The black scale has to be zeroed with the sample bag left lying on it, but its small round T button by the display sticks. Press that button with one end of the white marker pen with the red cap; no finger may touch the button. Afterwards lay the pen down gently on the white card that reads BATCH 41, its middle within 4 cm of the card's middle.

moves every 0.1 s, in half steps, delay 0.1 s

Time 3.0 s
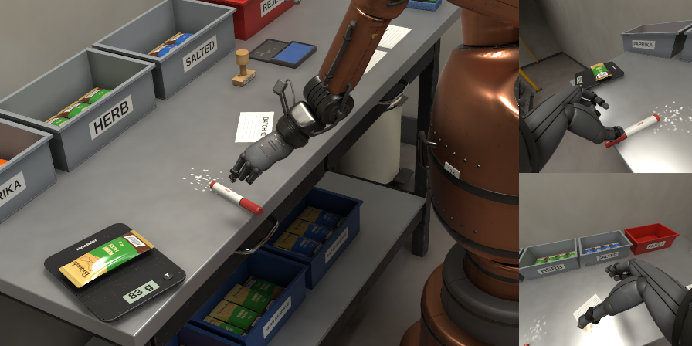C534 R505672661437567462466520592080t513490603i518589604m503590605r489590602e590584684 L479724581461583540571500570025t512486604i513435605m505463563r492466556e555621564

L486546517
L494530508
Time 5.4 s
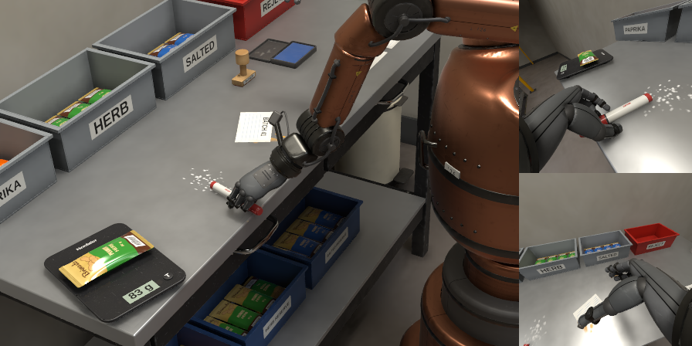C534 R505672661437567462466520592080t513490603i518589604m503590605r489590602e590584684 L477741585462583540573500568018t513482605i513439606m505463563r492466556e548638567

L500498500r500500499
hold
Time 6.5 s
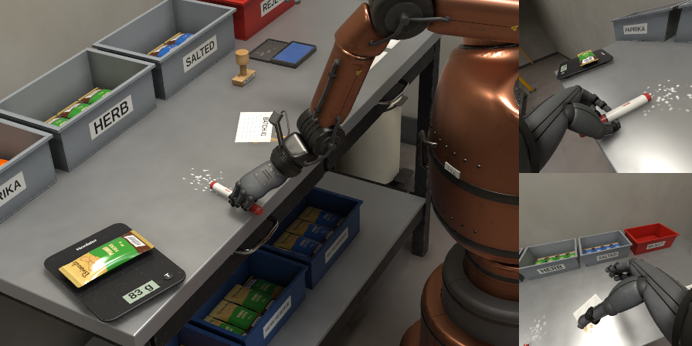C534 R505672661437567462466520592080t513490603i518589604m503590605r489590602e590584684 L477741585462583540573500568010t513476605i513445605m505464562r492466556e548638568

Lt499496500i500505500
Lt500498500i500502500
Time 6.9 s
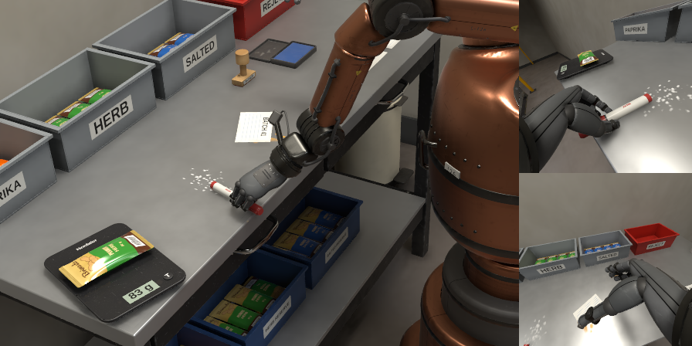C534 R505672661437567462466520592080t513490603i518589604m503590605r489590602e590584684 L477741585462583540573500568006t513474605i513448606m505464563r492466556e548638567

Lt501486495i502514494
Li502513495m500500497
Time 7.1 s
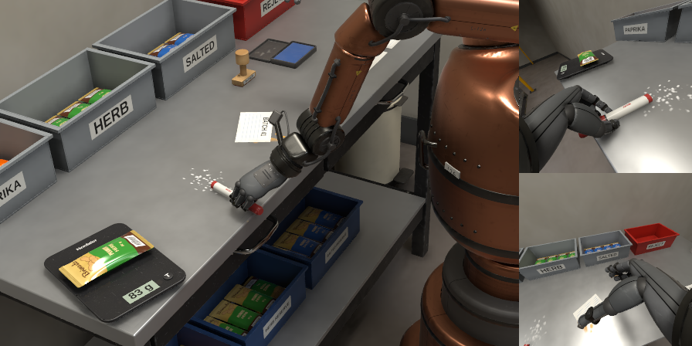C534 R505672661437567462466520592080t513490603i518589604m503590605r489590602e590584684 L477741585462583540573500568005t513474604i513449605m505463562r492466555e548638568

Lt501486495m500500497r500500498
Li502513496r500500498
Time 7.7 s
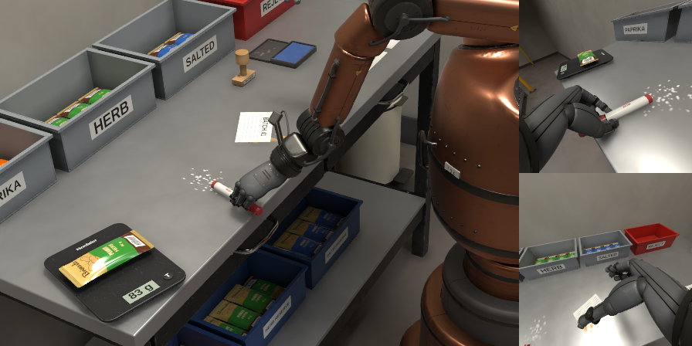C534 R505672661437567462466520592080t513490603i518589604m503590605r489590602e590584684 L477741585462583540573500568004t513473604i513449605m505463557r492466551e548638568

L500478500
L502468501t502487496m500500498r500499498
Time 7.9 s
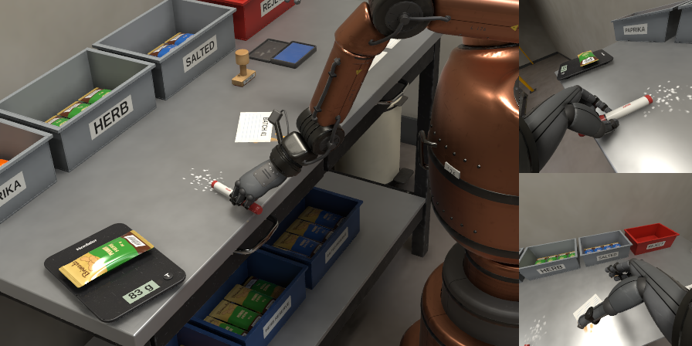C534 R505672661437567462466520592080t513490603i518589604m503590605r489590602e590584684 L477740585462583540573500568004t513473604i513449605m505463555r492466550e548637568

L500460500
L498470496496502499500
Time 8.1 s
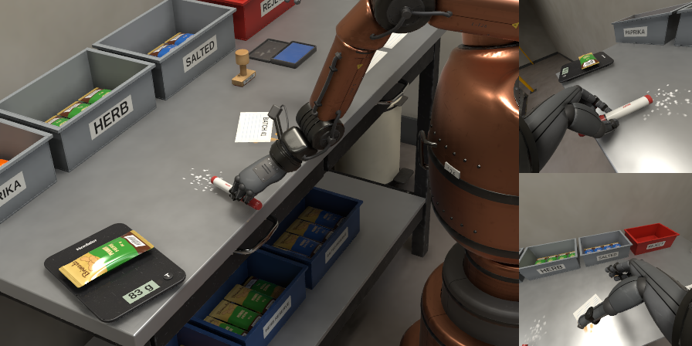C534 R505672661437567462466520592080t513490603i518589604m503590605r489590602e590584684 L477737586462583540573500568004t513473604i513449605m505463555r492466549e549634568

L495484491491504498500
L490488484486508499500t501487496m500499499r500499499
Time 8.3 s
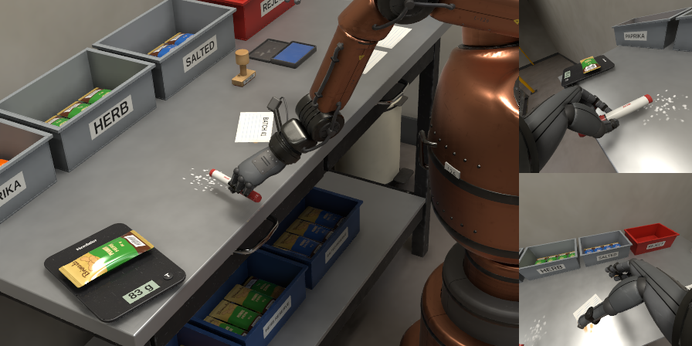C534 R505672661437567462466520592080t513490603i518589604m503590605r489590602e590584684 L477733585463584540573501568005t513473604i513449605m506463553r492465548e550631568

L484484476478512498500
L481482469473516495500
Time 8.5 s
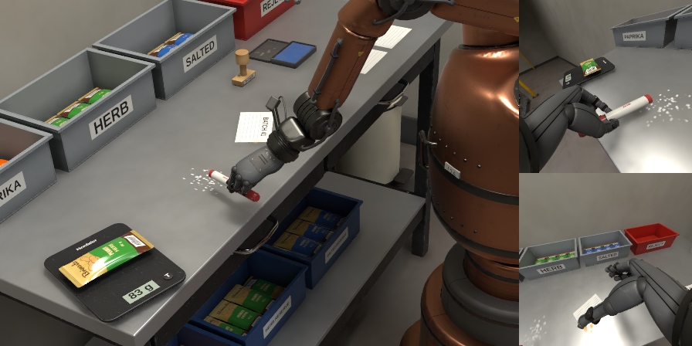C534 R505672661437567462466520592080t513490603i518589604m503590605r489590602e590584684 L476733583464586536575504566005t513473604i513449605m506463553r492465548e550630569

L478480467468518494500
L477478465465518495500
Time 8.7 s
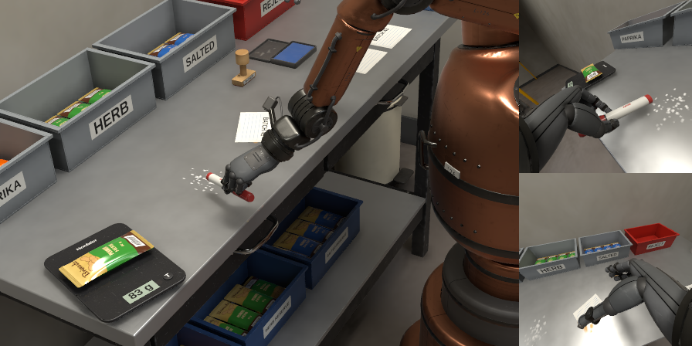C534 R505672661437567462466520592080t513490603i518589604m503590605r489590602e590584684 L474731580467590530579508561005t513473604i513449605m506462553r491464547e550629572

L478478464465518495500
L480478465467518496500
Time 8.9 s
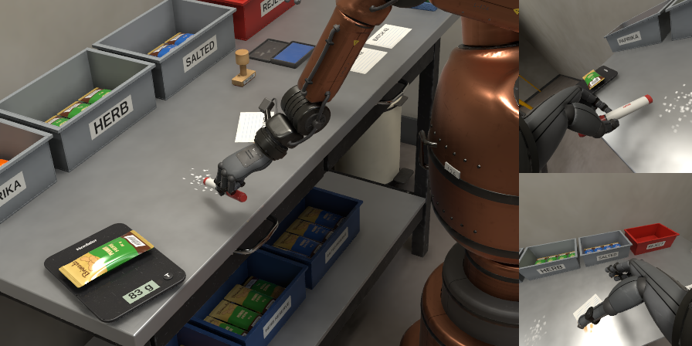C534 R505672661437567462466520592080t513490603i518589604m503590605r489590602e590584684 L472729576471594520583514554005t513473604i513449605m506462553r492464547e551628576

L480480465467518496500
L480480465467518496500
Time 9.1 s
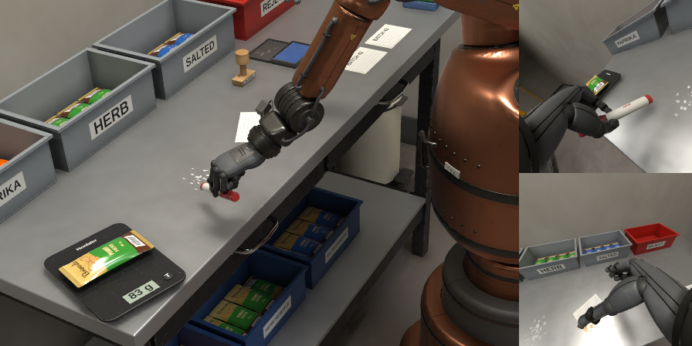C534 R505672661437567462466520592080t513490603i518589604m503590605r489590602e590584684 L470727572474596510587519546005t513473604i513449605m506462553r491464547e551628579

L478480467467518493500
L477480465467518493500
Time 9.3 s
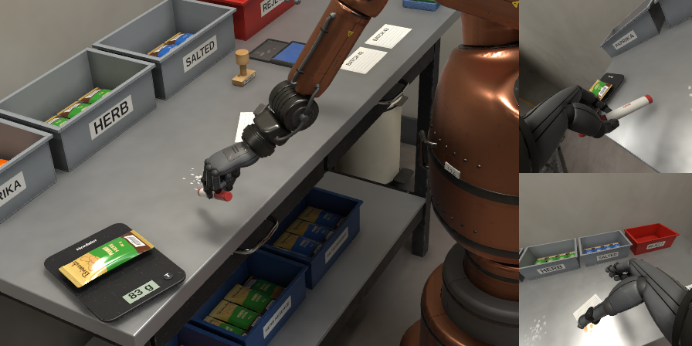C534 R505672661437567462466520592080t513490603i518589604m503590605r489590602e590584684 L467725568475597500590523537005t513473604i513449605m506462553r492464547e551628581

L480480465467518496500
L480480465467518496500
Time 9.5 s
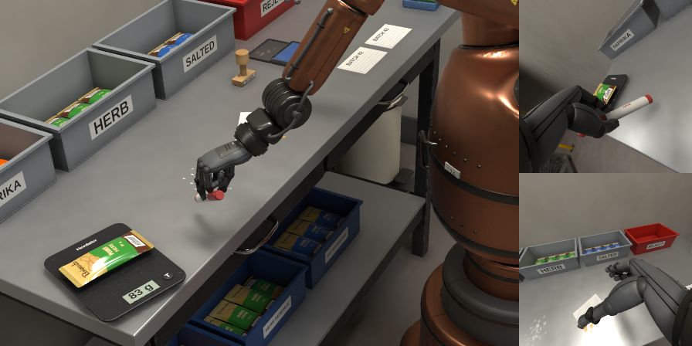C534 R505672661437567462466520592080t513490603i518589604m503590605r489590602e590584684 L465723564478597490593524528005t513473604i513449605m506462553r492464547e551629584

L480480465467518496500
L480480465467518496500
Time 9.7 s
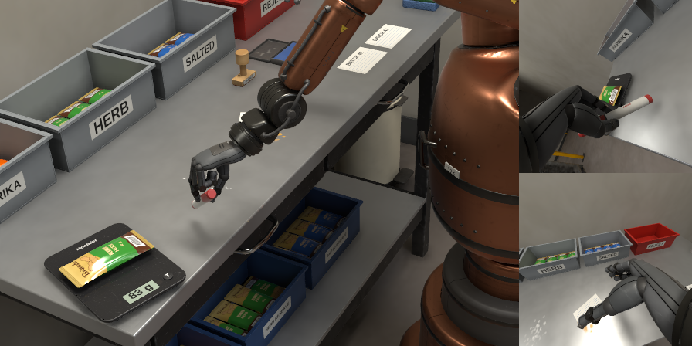C534 R505672661437567462466520592080t513490603i518589604m503590605r489590602e590584684 L463721559478595480595526519005t513473604i513449605m506462553r492464547e551631586

L480482465467518496500
L480482465467518496500
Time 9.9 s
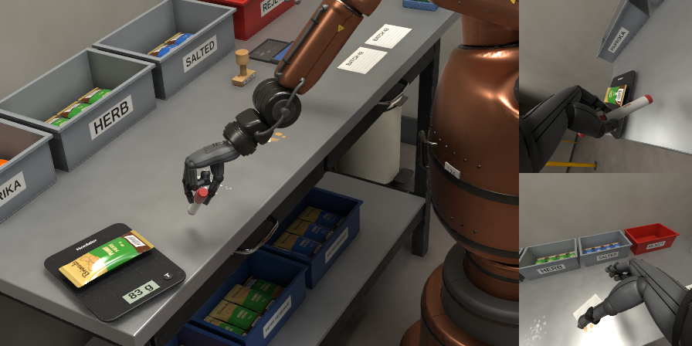C534 R505672661437567462466520592080t513490603i518589604m503590605r489590602e590584684 L461718555478593470596526509005t513473604i513449605m506462553r492464547e550632587

L480482465468518494500
L481482463467518493500
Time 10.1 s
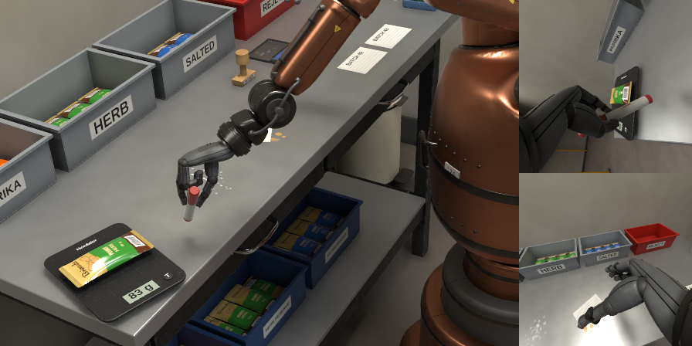C534 R505672661437567462466520592080t513490603i518589604m503590605r489590602e590584684 L458716551477589460597525499005t513473604i513449605m506462553r491464547e550634587

L481482463465518495500
L481482463467520496500
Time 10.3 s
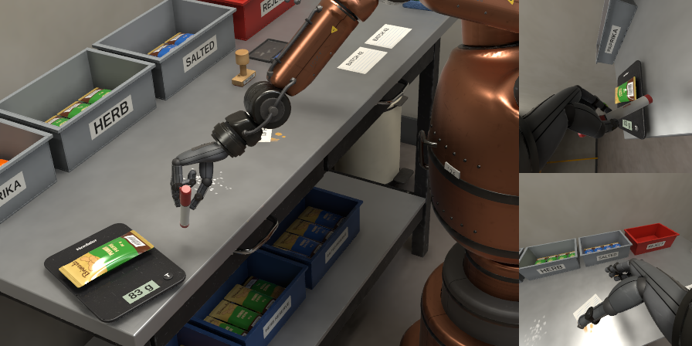C534 R505672661437567462466520592080t513490603i518589604m503590605r489590602e590584684 L456714547476584451597522490005t513473604i513449605m506462553r492464547e549635587

L481482463467520496500
L481482463467518496500
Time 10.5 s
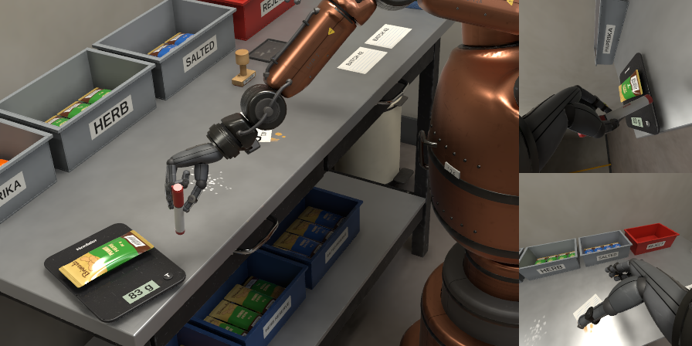C534 R505672661437567462466520592080t513490603i518589604m503590605r489590602e590584684 L454712543473577443596518480005t513473604i513449605m506462553r491464547e548637586

L480484465468518494500
L481488466470518496500
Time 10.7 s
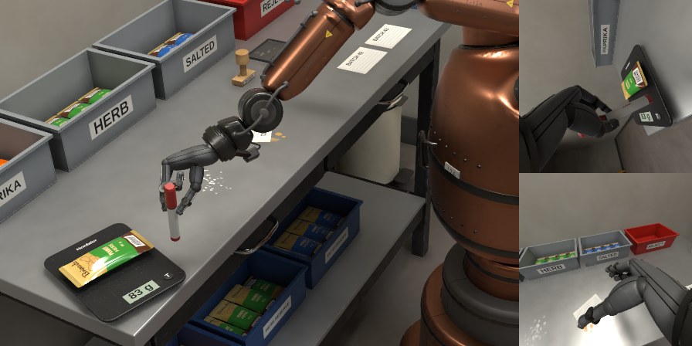C534 R505672661437567462466520592080t513490603i518589604m503590605r489590602e590584684 L451710539470570435595514472005t513473604i513449605m506462553r492464547e548639585

L484496469471516497500
L489508475478512498500
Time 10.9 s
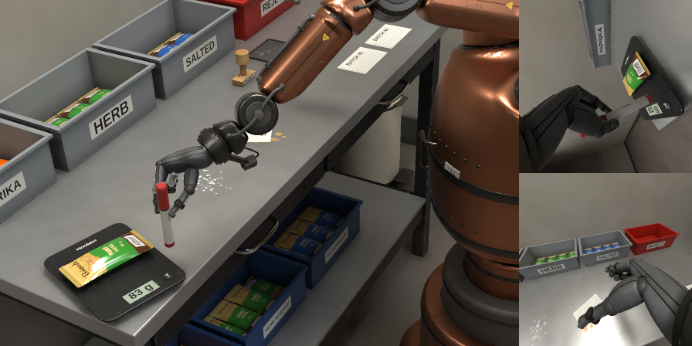C534 R505672661437567462466520592080t513490603i518589604m503590605r489590602e590584684 L449709535467563430593508464005t513473604i513449605m506462553r492464547e547641582

L493518484486508499500
L495520491493504499500
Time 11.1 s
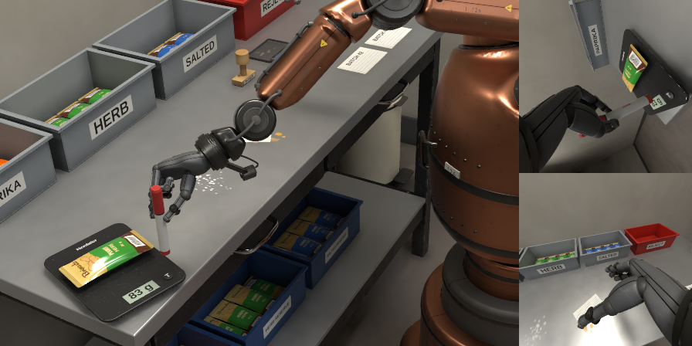C534 R505672661437567462466520592080t513490603i518589604m503590605r489590602e590584684 L448709532465557426591504459005t513473604i513449605m506462553r492464547e546643581

L500520497
L500510500
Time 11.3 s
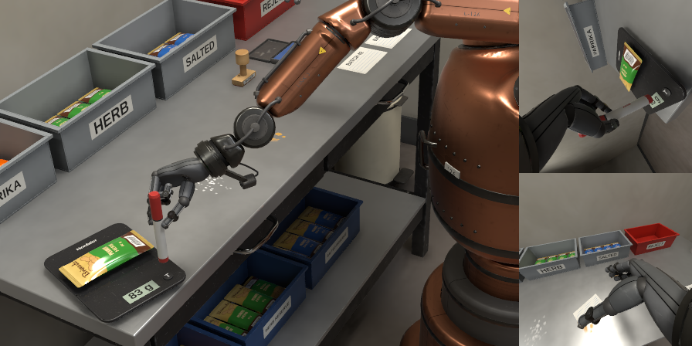C534 R505672661437567462466520592080t513490603i518589604m503590605r489590602e590584684 L447712531463555425590502457005t513473604i513449605m506462553r491464547e546646581

hold
hold
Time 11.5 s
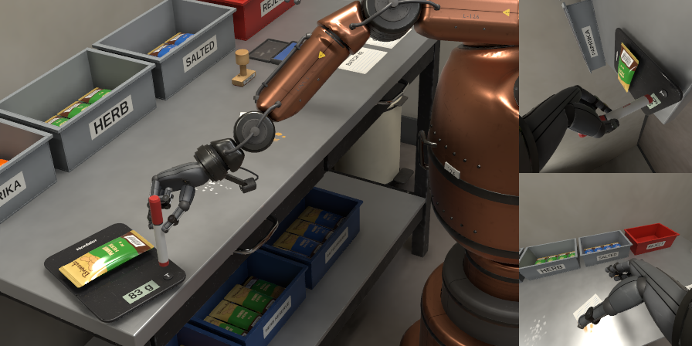C534 R505672661437567462466520592080t513490603i518589604m503590605r489590602e590584684 L447713531463555425590502457005t513473604i513449605m506462553r492464547e546647581

hold
L503508500
L506518499
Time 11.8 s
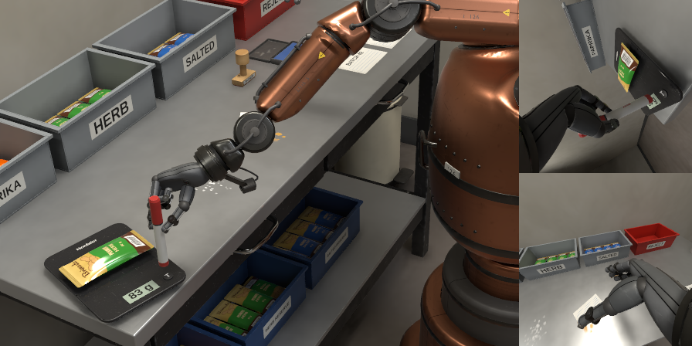C534 R505672661437567462466520592080t513490603i518589604m503590605r489590602e590584684 L447713531463555425590502457005t513473604i513449605m506462553r492464547e546648581

L507524498
L506524499
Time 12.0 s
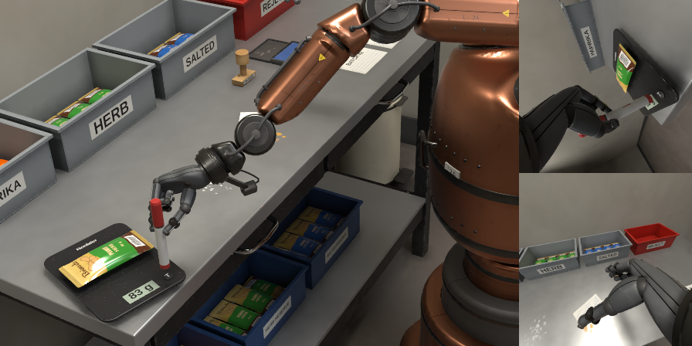C534 R505672661437567462466520592080t513490603i518589604m503590605r489590602e590584684 L447715530463555425590502457005t513473604i513449605m506462553r492464547e545649581

L503520500
L503512500i502514494
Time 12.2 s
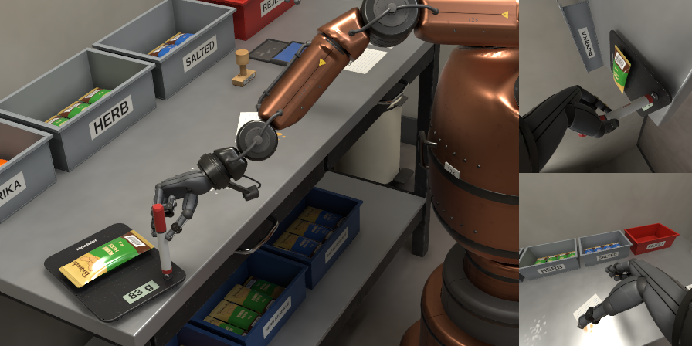C534 R505672661437567462466520592080t513490603i518589604m503590605r489590602e590584684 L448718530463555425590502457005t513473604i513449605m506462553r492464547e545650581

L501510498
L500510500
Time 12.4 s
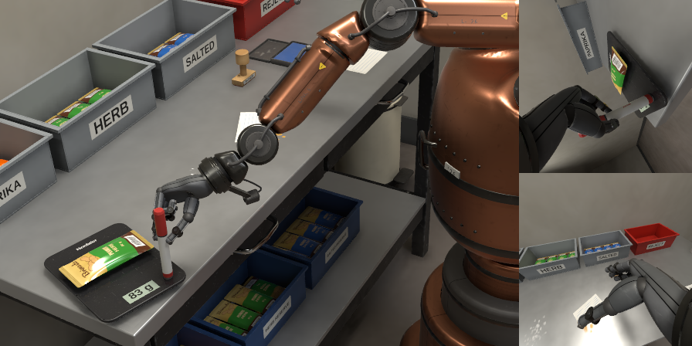C534 R505672661437567462466520592080t513490603i518589604m503590605r489590602e590584684 L448719530463555425590502458005t513473604i513449605m506462553r491464547e545652581

L500508500
L501502498
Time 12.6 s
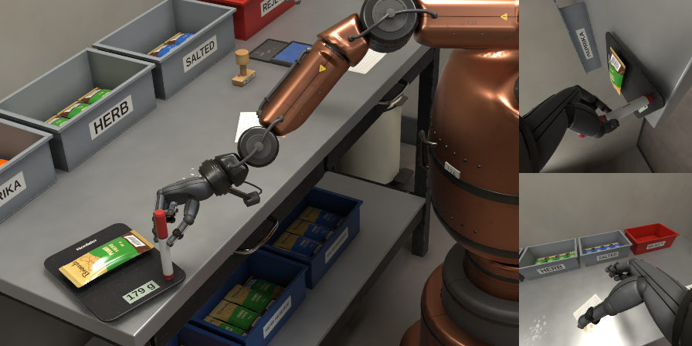C534 R505672661437567462466520592080t513490603i518589604m503590605r489590602e590584684 L448720530463555425590502457005t512473604i513449605m506462553r492464547e545653581

L501490498
L500476500
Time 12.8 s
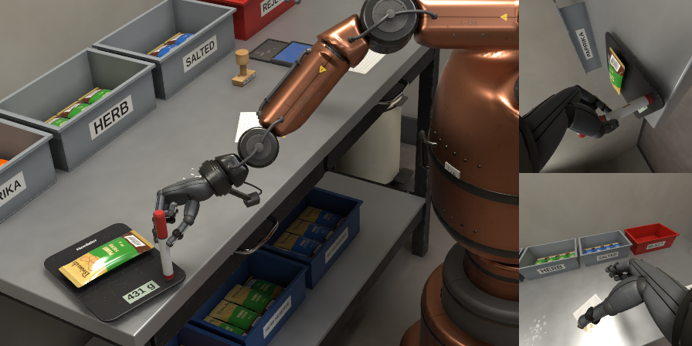C534 R505672661437567462466520592080t513490603i518589604m503590605r489590602e590584684 L448720530463555425590502457005t512473604i513449605m506462553r492464547e545653581

L500466500
L502462501
